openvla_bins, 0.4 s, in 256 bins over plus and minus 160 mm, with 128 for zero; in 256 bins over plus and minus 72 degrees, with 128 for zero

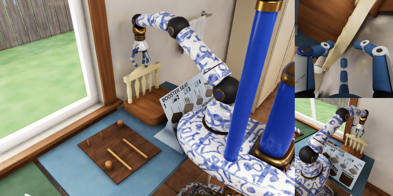R -33 -205 1377, 6 84 53, -70 -35 63, 49, tips 0 -33 146, 28 17 146, -28 16 146. Base. Camera 867, -3 -83 -55

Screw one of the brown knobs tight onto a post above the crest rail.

97 127 73 127 93 105 89 128 128 128 129 128 128 127 128 128 128 128 128
